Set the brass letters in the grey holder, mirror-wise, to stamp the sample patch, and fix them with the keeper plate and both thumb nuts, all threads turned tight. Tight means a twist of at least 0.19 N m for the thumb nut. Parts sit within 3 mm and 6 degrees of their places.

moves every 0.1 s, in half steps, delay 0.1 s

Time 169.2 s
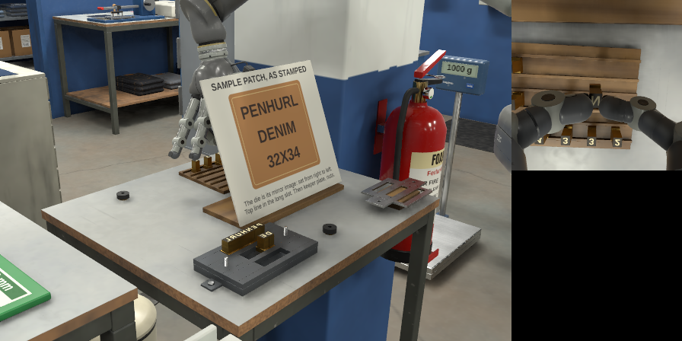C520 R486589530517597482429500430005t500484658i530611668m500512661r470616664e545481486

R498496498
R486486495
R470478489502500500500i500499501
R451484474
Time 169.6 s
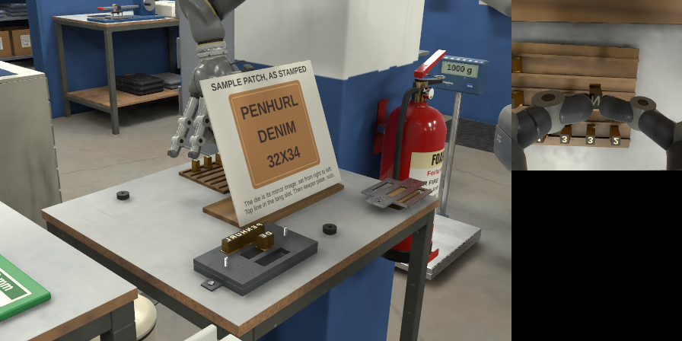C520 R484587529517597483429500430005t500484658i530612667m500512661r470616664e543481485

R436498456502498502500
R426506443i500501499
R424506433502500502500
R425508427502500504500
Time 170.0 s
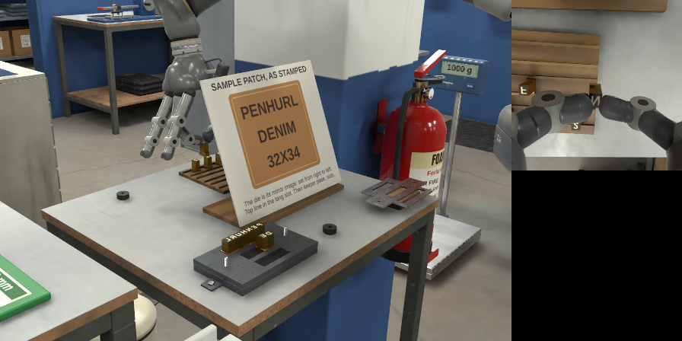C520 R469587519516597484429500429005t500484658i530611668m500512661r470616664e536487479

R429508422502498504500i500499501
R437506416502498504500
R449502408502500504500
R468498401502500504500i500501499
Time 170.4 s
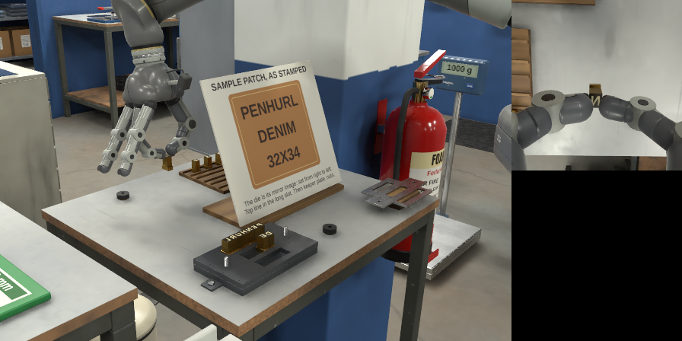C520 R454588501514598486430500429005t500484658i530611668m500512661r470616664e529490469

R486496398502498504500
R506496396502498504500
R522496397i500499500
R536496401502498504500
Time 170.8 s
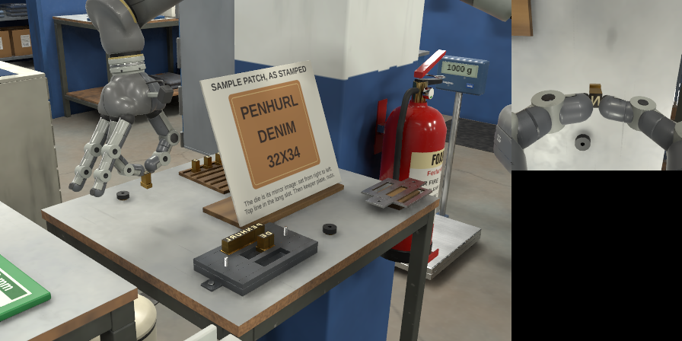C520 R452588478512599488430500428005t500484658i530612667m500512661r470616664e530477459

R549496408i500498501
R563494418500500502500
R573492425500500502500
R586490437502498502500
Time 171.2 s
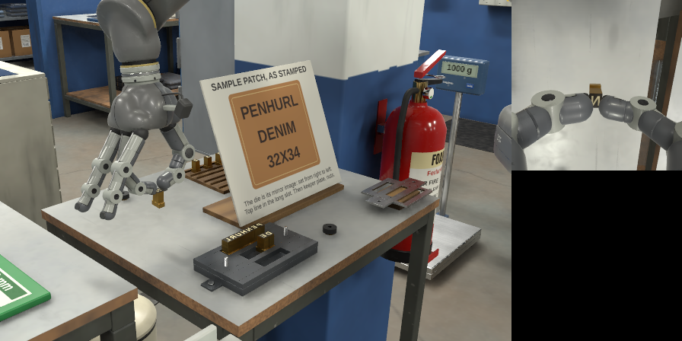C520 R464587458509599490431499428005t500484658i530610668m500512661r470616664e539460451

R592488449502498502500
R597490459
R599494468500498500500
R593504475502498502500
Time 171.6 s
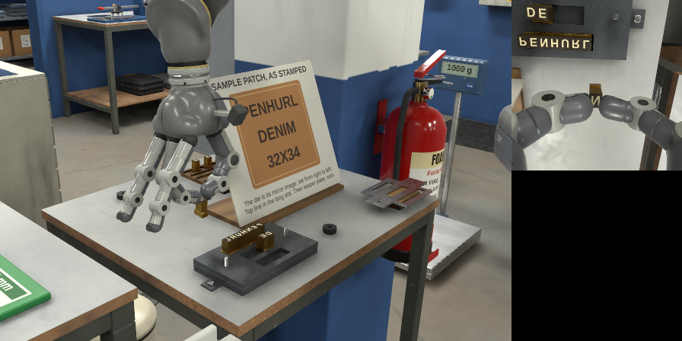C520 R484585447507599491431499427005t500484658i530610668m500512661r470616664e552446446

R581516481
R554534490
R528548499
R512546502
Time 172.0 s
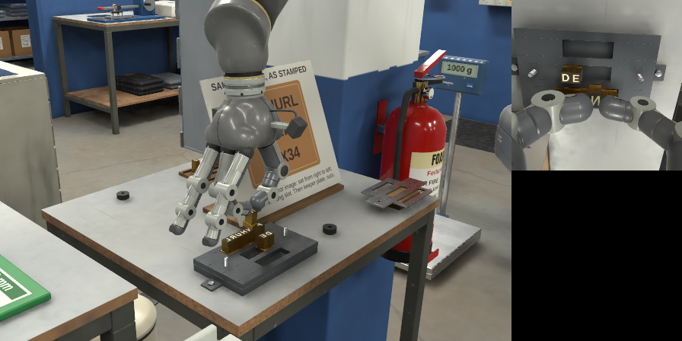C520 R499591443506600492432498427005t500484658i530610668m500512661r470616664e554444445

R506534500500500500500
R502516500
hold
hold
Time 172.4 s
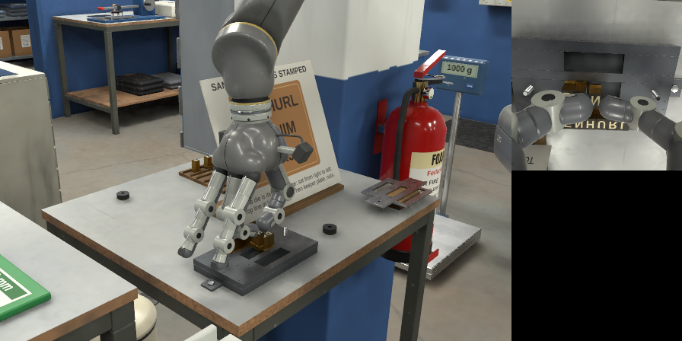C520 R501597443506600492432499427005t500484658i530610668m500512661r470616664e552446446

hold
R500500502
R502504502498500502500
R502506502
R500506502
